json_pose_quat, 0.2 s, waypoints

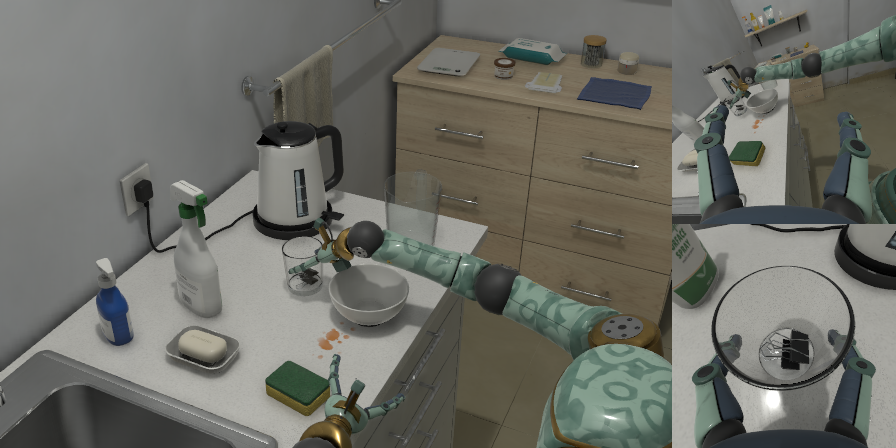R 663 -313 72, 80 -12 -59, -15 -99 -1, 69, tips 0 -40 97, 0 40 97. L 346 76 218, 7 -99 -7, -93 -4 -36, 83, tips 0 50 96, 0 -49 97. Camera 3 798 967, 40 -75 -53, -89 -46 -2
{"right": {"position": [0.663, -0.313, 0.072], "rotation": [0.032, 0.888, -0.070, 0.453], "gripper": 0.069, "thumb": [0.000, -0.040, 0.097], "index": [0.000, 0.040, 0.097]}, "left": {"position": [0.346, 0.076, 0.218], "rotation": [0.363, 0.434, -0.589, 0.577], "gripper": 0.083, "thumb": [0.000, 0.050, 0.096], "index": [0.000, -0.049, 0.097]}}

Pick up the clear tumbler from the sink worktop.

{"right": {"position": [0.657, -0.308, 0.103], "rotation": [-0.003, 0.885, -0.097, 0.456], "gripper": 0.054, "thumb": [0.000, -0.005, 0.091], "index": [0.000, -0.009, 0.083]}, "left": {"position": [0.346, 0.076, 0.219]}}
